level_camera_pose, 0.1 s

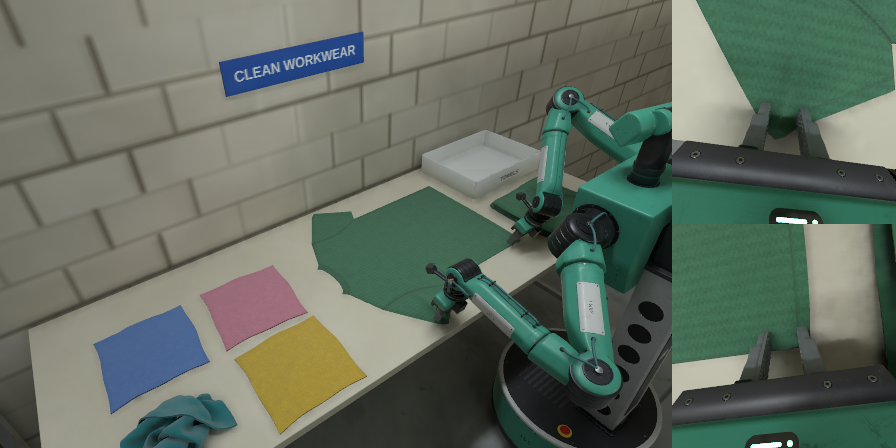R 604 1008 1277, -25 91 33, 82 2 57, 31. L 272 1009 921, -14 97 22, 83 0 56, 31. Base. Camera 1025, -3 58 81, 100 5 0
R651752569475591533582502557031 L568752480486597522583500556031 B500500500

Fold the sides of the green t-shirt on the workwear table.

R650752569475591533582502557029 L569753481486597521583499556028
